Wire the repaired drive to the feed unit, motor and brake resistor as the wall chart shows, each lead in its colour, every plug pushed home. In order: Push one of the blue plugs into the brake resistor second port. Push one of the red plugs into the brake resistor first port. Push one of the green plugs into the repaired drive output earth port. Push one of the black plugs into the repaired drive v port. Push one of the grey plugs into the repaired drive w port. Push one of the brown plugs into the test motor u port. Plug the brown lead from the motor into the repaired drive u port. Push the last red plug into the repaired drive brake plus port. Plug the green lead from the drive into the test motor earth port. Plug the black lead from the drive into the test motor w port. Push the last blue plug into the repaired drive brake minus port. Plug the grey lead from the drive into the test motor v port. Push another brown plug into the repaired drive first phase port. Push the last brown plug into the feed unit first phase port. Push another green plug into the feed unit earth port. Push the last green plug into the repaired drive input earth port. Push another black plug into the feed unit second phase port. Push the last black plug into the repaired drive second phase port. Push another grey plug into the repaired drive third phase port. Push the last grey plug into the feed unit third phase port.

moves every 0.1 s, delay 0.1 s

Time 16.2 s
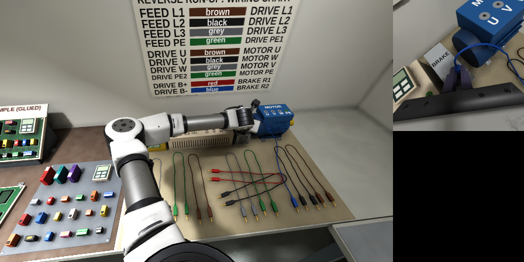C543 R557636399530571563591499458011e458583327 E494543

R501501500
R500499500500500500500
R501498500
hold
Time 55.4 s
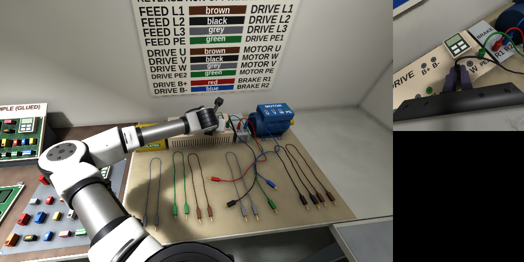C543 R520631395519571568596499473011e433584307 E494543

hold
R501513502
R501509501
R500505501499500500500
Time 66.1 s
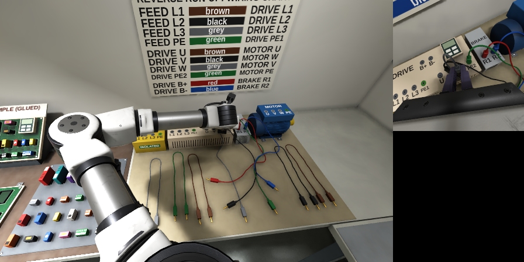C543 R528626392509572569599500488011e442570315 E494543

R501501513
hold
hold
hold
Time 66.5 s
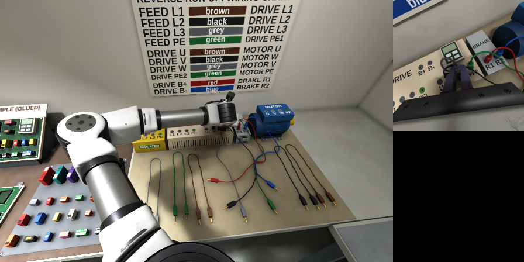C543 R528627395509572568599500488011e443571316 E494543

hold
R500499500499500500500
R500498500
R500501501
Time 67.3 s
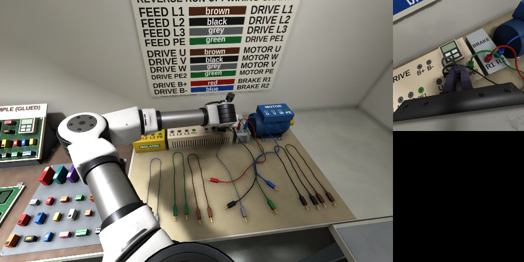C543 R528629395509573568599500488011e443572316 E494543

hold
hold
R500508501498500500500e500507501
R500513501
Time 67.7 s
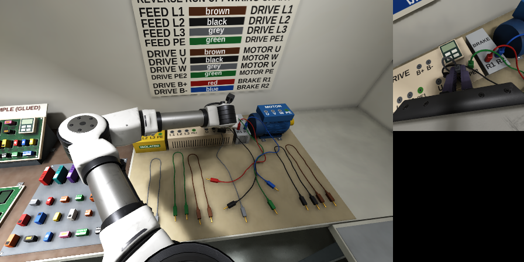C543 R528629395509573568599500488011e443573316 E494543

R500515501
R500515501498500500500
R500516502
R501514502
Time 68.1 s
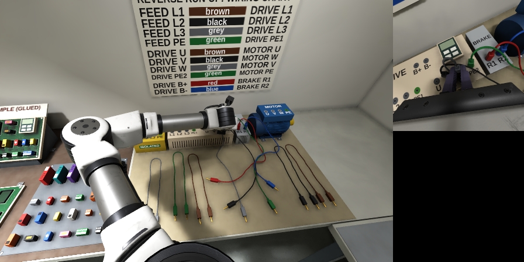C543 R528632396509573568599499488011e443574317 E494543

hold
R500513502
R500509501498500500500
R500505501
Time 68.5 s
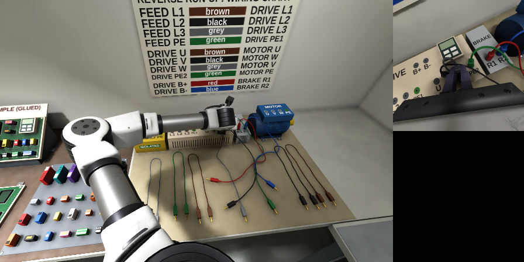C543 R528632395509573568599499488011e443574317 E494543

R500501500499500500500
R500499500
R500498500500500500500
hold
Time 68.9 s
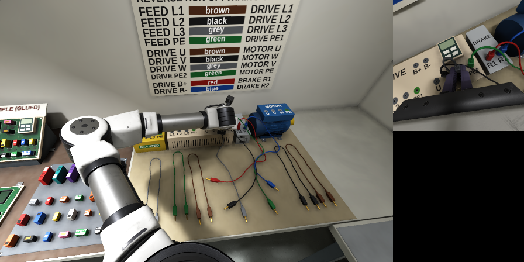C543 R528631395509573568599499488011e443574316 E494543

hold
hold
R500498500500500500510
R500498500500500500509
hold
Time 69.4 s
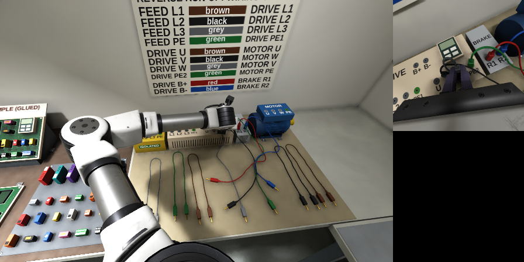C543 R528631395509574567599499488011e443574316 E494543

hold
hold
hold
hold
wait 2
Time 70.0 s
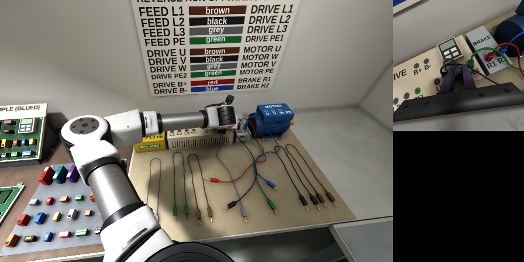C543 R528631395509573568599499488020e443573316 E494543

hold
R499496494
R498485485
R500477477499500500500
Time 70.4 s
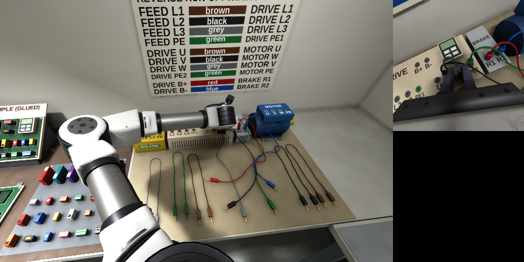C543 R527628392509573568599499488020e442571315 E494543

R506476472496499500500
R515483472491498500506
R525492474485498501500
R531499476482498501500
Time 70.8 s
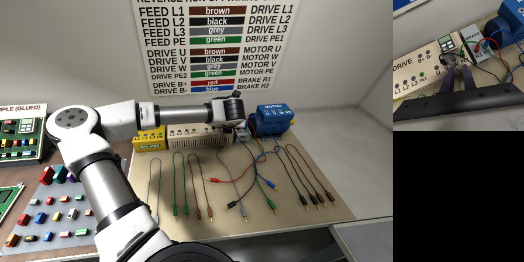C543 R534621380507581558600498490026e445564316 E494543

R534501477482498501500e533499523
R534503478481497501500
R534504478481497501500
R534504478481497501500
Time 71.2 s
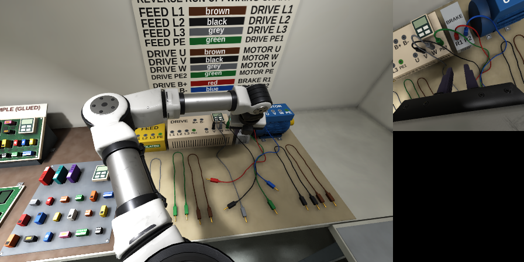C543 R548622371504594534600497495026e459564325 E494543

R534503478481498501500
R534503479482498501500
R534504479482497501500
R534506478481497501500
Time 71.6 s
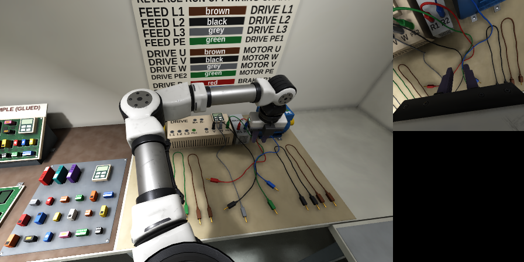C543 R563623361502600507600498499026e475567333 E494543

R535508478481497501500
R535510478482497500500
R535511478482498500500
R535513477481498500500
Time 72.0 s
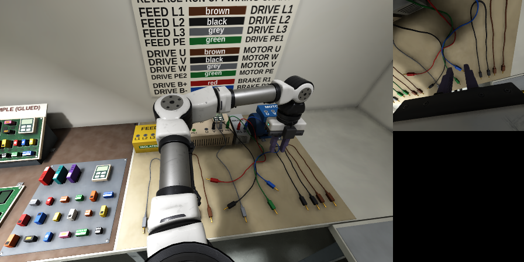C543 R578627352502598479600499504026e492574337 E494543

R536515477481497500500
R536518478482497499500
R536520477482497499500
R537521477482497499500
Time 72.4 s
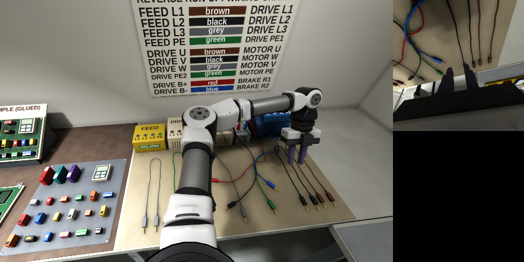C543 R594634342504588452600500508026e508585337 E494543

R537521477482497499500
R533520479484497499500
R526516483487498499500
R517510489491499499500
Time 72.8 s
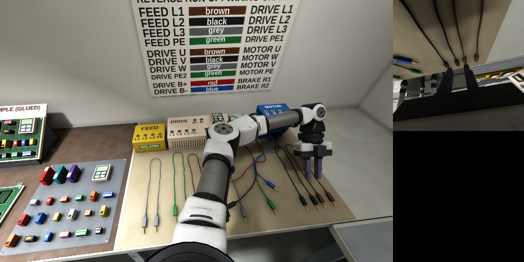C543 R608642333507574433599501511026e523595334 E494543

R508504496496499499500
R502501499
hold
hold
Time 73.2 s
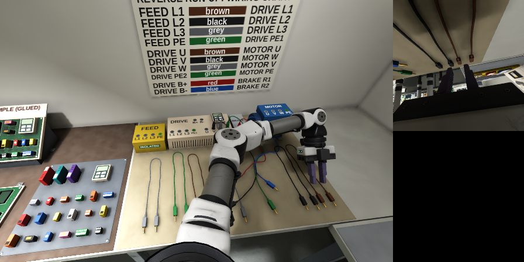C543 R610643332508571430599501512026e525597333 E494543

R501505492501500500490
R503509483
R503511480500499500500
R503511482
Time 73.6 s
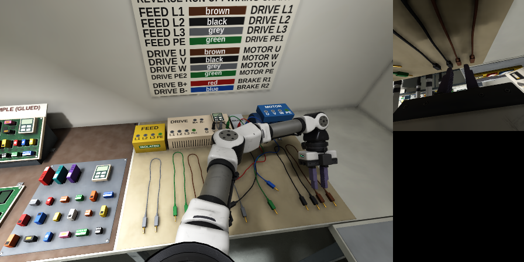C543 R611647327508572431599501513026e523599333 E494543

R502511487
R501510492
R500510495
R500510497
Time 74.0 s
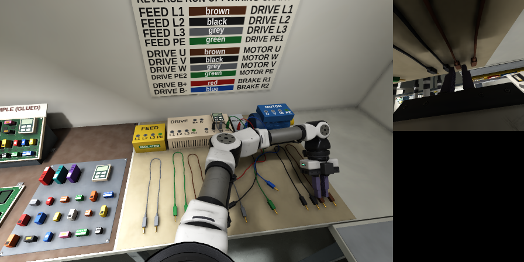C543 R612651322509571431599501513016e522602333 E494543

R500507499
hold
hold
R500502500500500500484
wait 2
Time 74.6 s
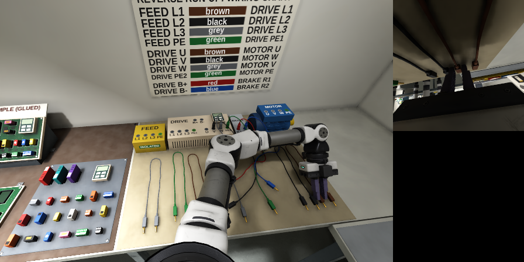C543 R612653322509571430599500513016e522603333 E494543

hold
hold
hold
hold
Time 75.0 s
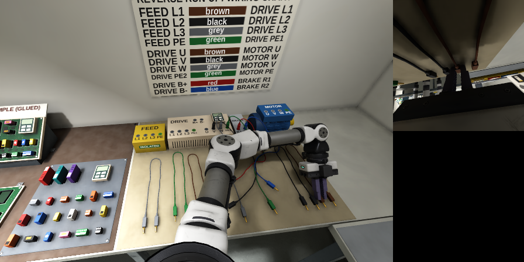C543 R612653322509571430599500513011e522603332 E494543

hold
R498488504505502500500
R496474509510503499500
R494462516514503498500
R492460520516504497500
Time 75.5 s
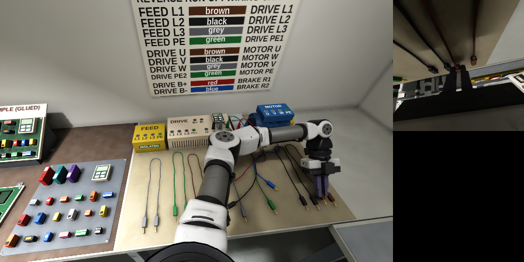C543 R611645325508578438599498510011e519595335 E494543

R490464525517505497500
R489469528517505497500
R487474532517505497500
R486477534517505498500
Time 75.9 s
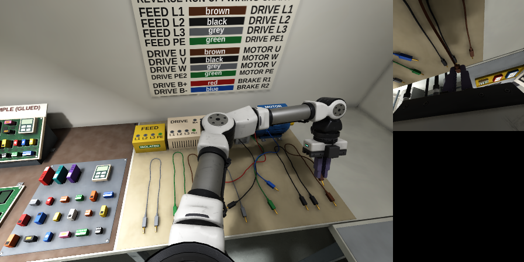C543 R606631336508591459600492502011e514582337 E494543

R486479535517505498500
R486480536517505497500
R486481536517504497500
R486480536517504497500
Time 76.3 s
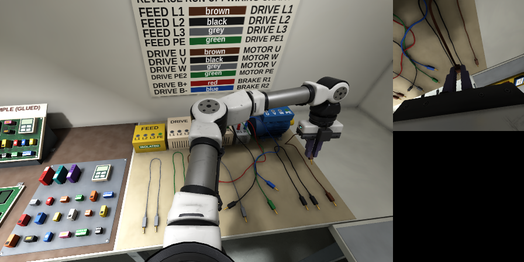C543 R600622351510598482599489492011e507572337 E494543

R486480536517505497500
R485480536517505497500
R486480536518504497500
R486481536518504498500
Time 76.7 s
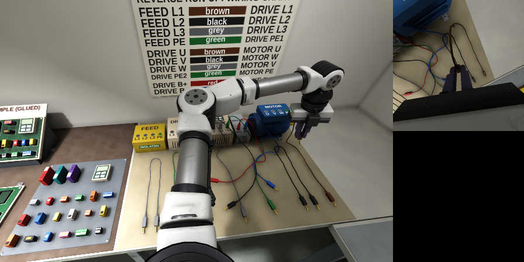C543 R594613367514599507598488483011e499565336 E494543

R486481536517505498500
R486480536517505497500
R486479536517505497500
R486480537518504497500
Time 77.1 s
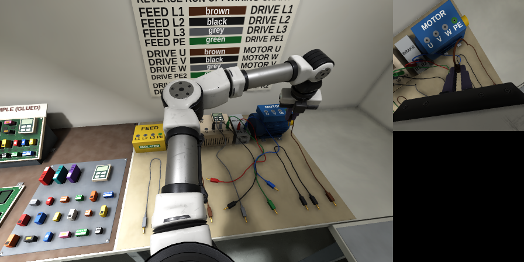C543 R587604382519593531596490473011e491560334 E494543

R486480537518504497500
R486481536517505497500
R486485535517505497500
R488492532517504497500
